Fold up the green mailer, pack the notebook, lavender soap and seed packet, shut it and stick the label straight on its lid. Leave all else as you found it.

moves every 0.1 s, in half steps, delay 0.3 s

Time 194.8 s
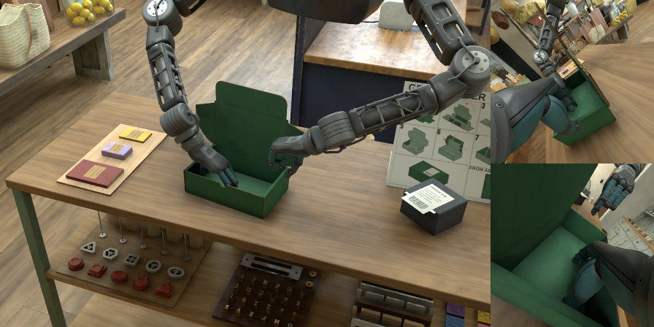C535 R482736553504600501589497454095t514493624i521601625m504604624r488602622e437644636 L524712539484598509587518453012t515472625i515434626m507456574r490460566e633643545

Lt499524502i500474502m498491532r499498527
Lt500534499i502470500m497463547r498471551
Lt501531496i505473496m497440538r498443550
Li506484496m499447519r499442529
Lt500509498m500472504r499458506
Lm501489499r500483498
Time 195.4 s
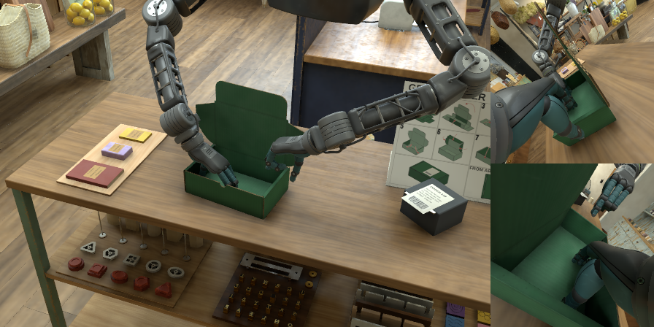C535 R482736553504600501589497454095t514493624i521601625m504604624r488602622e437644636 L524712539484598509587518453049t514493627i515410628m505448606r489458594e633643545

Lr500491498
Lr500496499
hold
L503500497504494499500t500489501i500509500m500512500r500512500
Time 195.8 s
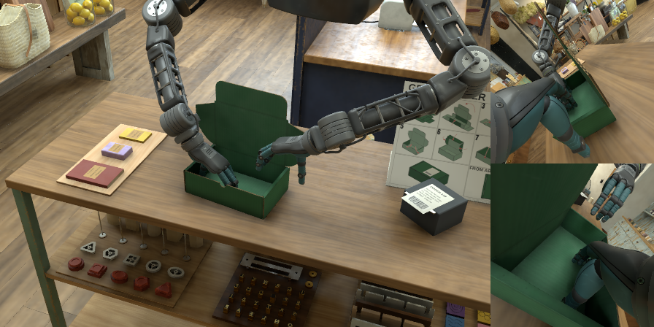C535 R482736553504600501589497454095t514493624i521601625m504604624r488602622e437644636 L524712539484598509587518453096t515512623i521399626m504397626r488397623e633643545

L509496486516482497500r500512500
L514492477524472495500t500485501m500512500r500511500
L517492474524470495500t500488500i500508499m500512500r500511500
L517492474524470495500t500487500i500510499m500512500r500512500
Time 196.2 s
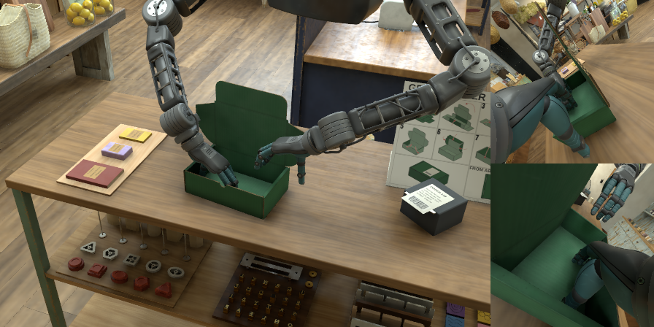C535 R482736553504600501589497454095t514493624i521601625m504604624r488602622e437644636 L524712539484598510587518455096t515510624i521399626m504396625r488395622e633643545

L516494476526470496500t500487500i500511500m500512500r500512500
L516494476526470496500t500488500i500512500m500512500r500512500
L517492477526470496500t500490500i500511500m500511500r500512500
L517492477524470495500t500498500i500503500m500501500r500506500
